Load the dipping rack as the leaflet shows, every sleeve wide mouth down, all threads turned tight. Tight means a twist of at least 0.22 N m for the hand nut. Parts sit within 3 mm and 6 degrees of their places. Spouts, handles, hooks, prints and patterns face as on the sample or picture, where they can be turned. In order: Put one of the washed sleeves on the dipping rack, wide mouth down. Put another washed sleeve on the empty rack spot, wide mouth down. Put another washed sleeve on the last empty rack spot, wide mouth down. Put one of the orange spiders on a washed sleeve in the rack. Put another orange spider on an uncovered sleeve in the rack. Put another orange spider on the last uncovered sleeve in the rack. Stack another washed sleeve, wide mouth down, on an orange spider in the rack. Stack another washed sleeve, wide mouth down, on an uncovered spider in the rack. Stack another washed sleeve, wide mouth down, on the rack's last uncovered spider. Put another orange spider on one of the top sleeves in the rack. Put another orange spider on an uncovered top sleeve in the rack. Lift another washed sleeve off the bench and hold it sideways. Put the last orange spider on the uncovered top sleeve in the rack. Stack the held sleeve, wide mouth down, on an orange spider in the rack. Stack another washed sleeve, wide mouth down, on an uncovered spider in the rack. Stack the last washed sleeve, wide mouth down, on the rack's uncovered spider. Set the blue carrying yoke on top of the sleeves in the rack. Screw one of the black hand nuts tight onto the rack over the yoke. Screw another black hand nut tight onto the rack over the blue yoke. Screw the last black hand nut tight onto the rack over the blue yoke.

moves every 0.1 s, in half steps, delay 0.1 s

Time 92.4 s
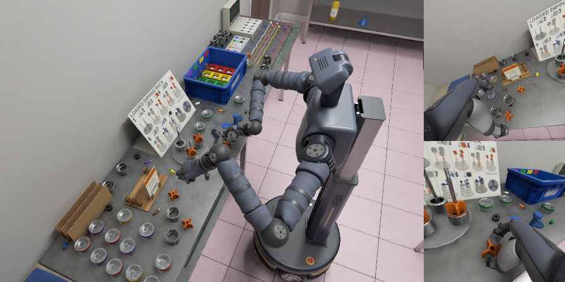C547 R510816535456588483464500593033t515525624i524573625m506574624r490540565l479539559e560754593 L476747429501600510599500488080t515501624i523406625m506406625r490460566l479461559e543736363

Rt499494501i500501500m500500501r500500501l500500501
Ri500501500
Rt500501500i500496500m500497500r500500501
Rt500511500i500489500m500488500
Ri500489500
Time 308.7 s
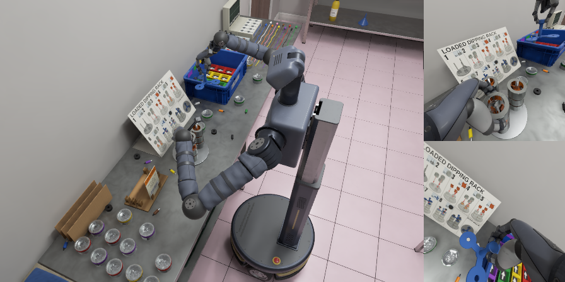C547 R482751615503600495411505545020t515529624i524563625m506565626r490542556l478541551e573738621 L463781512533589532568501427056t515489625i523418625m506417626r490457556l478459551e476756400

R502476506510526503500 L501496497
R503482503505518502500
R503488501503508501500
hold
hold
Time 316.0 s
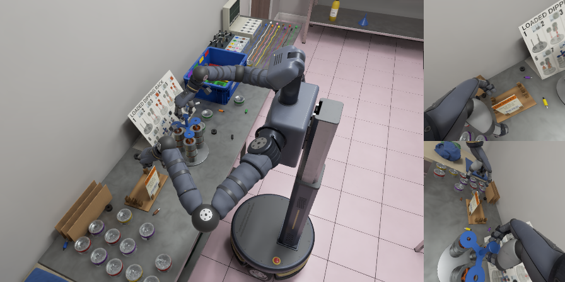C547 R460757527500600498413499451020t515528624i524562625m507565625r490542556l478541551e528745594 L429763460503599510595500469076t516499625i524409625m507408626r490460566l479461559e487735377

R502514499
R500512500
R500508500
R502506499
R502506499
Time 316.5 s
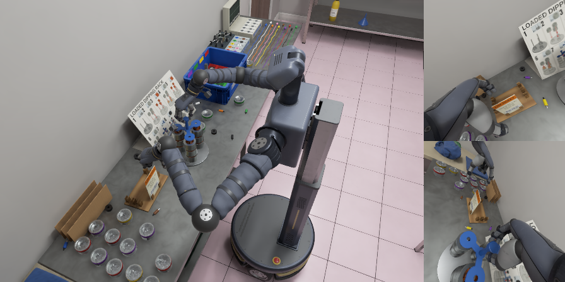C547 R460761527500600498413499451020t515529624i524563625m507565625r490542556l478541551e529747594 L429763459503599510595500469076t516499625i524409625m507408626r490460566l479461559e487735377

hold
hold
hold
R502506499
R502518499
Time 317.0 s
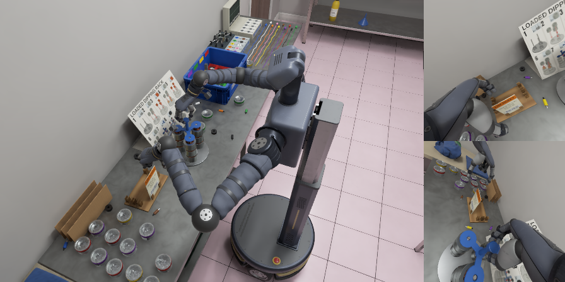C547 R460763527500600498413499451020t516528624i524563625m507565625r490542556l478541551e530748594 L429763459503599510595500469076t516499625i524409625m507408626r490460566l479461559e487735377

R502520499
R501514502
R500506500
R502502499
hold
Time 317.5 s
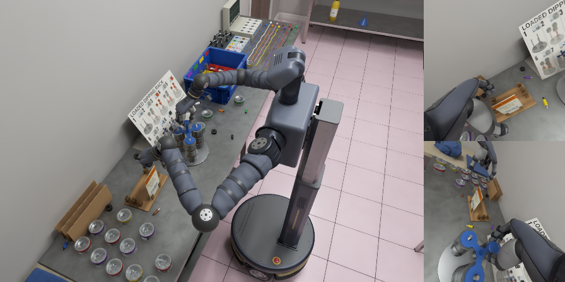C547 R460767527500600498413499451020t516528624i524562625m507565625r490542556l478541551e531751594 L429763459503599510595500469076t516499625i524409625m507408626r490460566l479461559e487735377

hold
R500500500t500523493i498489496m499487495 L497498480t499496500i500504500m500504500
Rt500508498i499496499m500496498 L494496460t499488500i500512500m500512500
Rt500499500i500501500m500501500 L494494453i500512500m500512500
Rt500498500i500502500m500502500 L495496462500502500500t500489500i500506500m500510500
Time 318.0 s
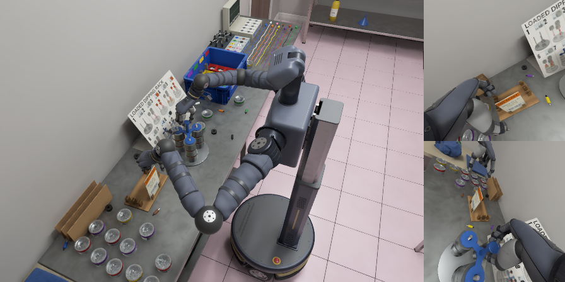C547 R460767526500600498413499451023t516527625i524563626m506566625r490542556l478541551e531751594 L428763453503599510595500469056t515490625i524419625m507418626r490460566l479461559e492733373

R501500502t500498500i500503500m500503500 L496498478t500497500i500504500
Rt500497500i500504500m500504500 Lt500498500i500503500
Rt500491500i500511500m500510500r500500503l500500503 Li500501500m500502500
R500496500t499493500i500509500m500507500r500499504l500499503 Lt501492499i500504500m500505499r500500499l500500499
R500474500500502500500r500498507l501498506e492480501 Lt500498500i500502500m500501500r500500501l501500500
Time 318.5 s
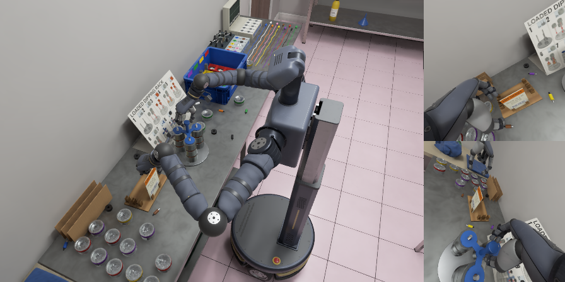C547 R460766527500600498413499451040t516519625i524574626m506575625r490542559l478541553e531750594 L428762450504599509595500468045t515484624i524423625m507424625r490460566l478461559e493732372

R501454504500506500500r500500504l500499503e491468505 Li500501500m500499500r500500501
R511448524501516502500r500500503l500500503 Li500499500l500500501
R519454546498528501500r500500502l500500502
R530468572496534501500r500500502 Li500499500
R538480593498536501500t500501500r500500502
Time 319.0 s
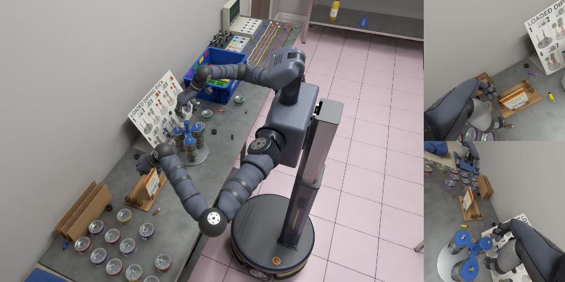C547 R463756533499600497407498465043t515518625i524575626m506575625r490541564l478540558e531745597 L428763450504599510595500468044t515483625i524424626m507424625r490460566l478461560e493732372

R540488600497534499500l501500501 L501500502
R540492600497530499500r500499501
R542494598497528499500r500499501
R542494598497528499500l500499501
R542496598497528499500
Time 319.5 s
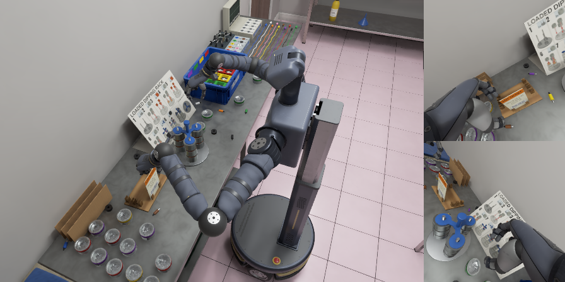C547 R474753560498600495400497494042t515518625i524575626m506575625r490540566l479540559e549744611 L428763450504599510595500468045t515483625i524423626m507424625r490460566l478461560e493732372

R542494600497528499500
R542494600497528499500
R542492598499530498500
R543490597499530498500e576478522
R543488597497532499500e576476517 Le501494497
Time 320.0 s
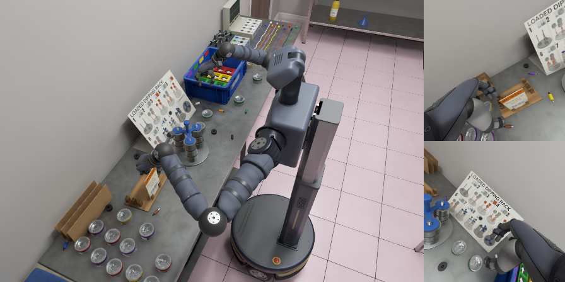C547 R485751587497600493402498521042t515518625i524575626m506575625r490540566l478539560e570742620 L428763450504599510595500468045t515483625i524423626m507424625r490460566l478461560e493732372

R542486593497534499500e568478512
R540486588497532499500
R531488568497526499500
R521492546499520498500
R508496523
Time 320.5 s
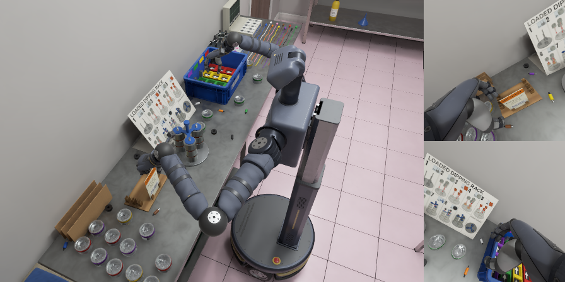C547 R495748608495599491412500547042t515518625i524575626m506575625r490540566l478539560e587737622 L428762450503599509595500468045t515483625i524423625m507424625r490460566l478461560e493731372

hold
R500498500500500500500
hold
B500500499
B500500491
B500500476
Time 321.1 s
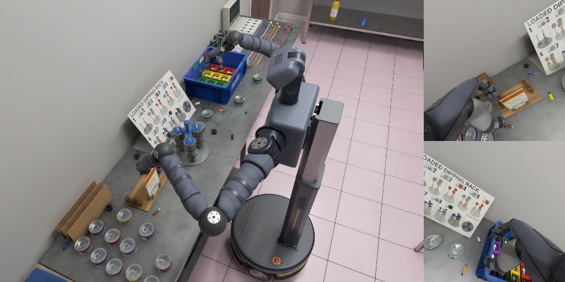C547 R497747611496600492413500550042t515518625i524575626m506575625r490540566l478539560e590736623 L427763451504599510595500468045t515483625i524423626m507424625r490460566l478461560e493731372

R501502502 L501500502 B500500458
R504502505 L502498506 B500500445
B500500436
L501498504 B500500432
B500500433
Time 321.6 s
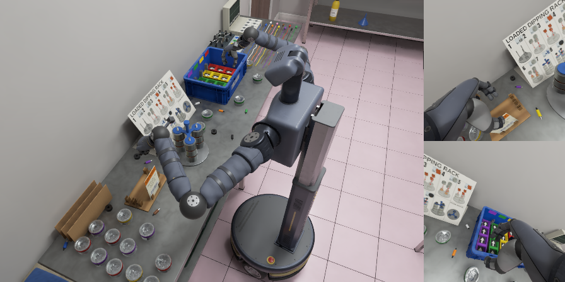C547 R525748626494600493425500566042t515518625i524575626m506575625r490540566l478539560e618736618 L425762484505599509586500449045t515483625i524423626m507424625r490460566l478461560e472731393

B500500439
B500500449
L499500498 B500500463
L499500496 B500500480
R497498497
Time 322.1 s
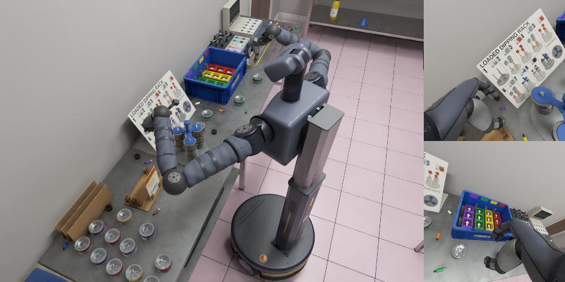C547 R550748633493600494437500578042t515518625i524575626m506575625r490540566l478539560e639736610 L427762510507600507576500436045t515483625i524423626m507424625r490460566l478461560e459731412

L498500494
hold
R500500500 L500500500
hold
hold
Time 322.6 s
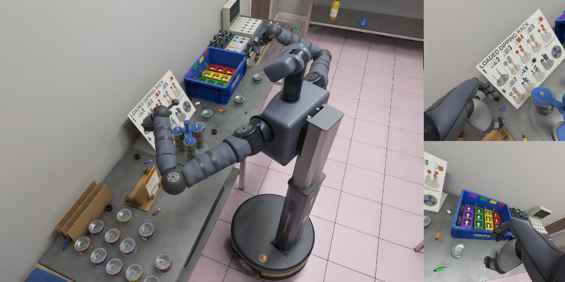C547 R549747633493600494437500578042t515518625i524575626m506575625r490540566l478539560e640736610 L427762509507599507576500435045t515483625i524423626m507424625r490460566l478461560e459731412

hold
hold
L498504490502490499500
L495510481503480501500
L494514470505472502500
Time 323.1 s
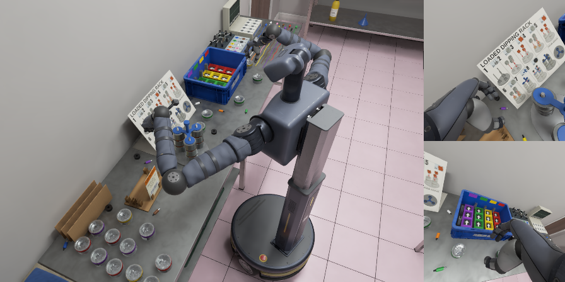C547 R549748633493600494437500578042t515518625i524575626m506575625r490540566l478539560e640736610 L426764508506599509581500441045t515483625i524423626m507424625r490460566l478461560e460730410

L492514465507468502500
L488518462506464500500
L488518460506464500500
L485520459504464501500
L484520457504464501500
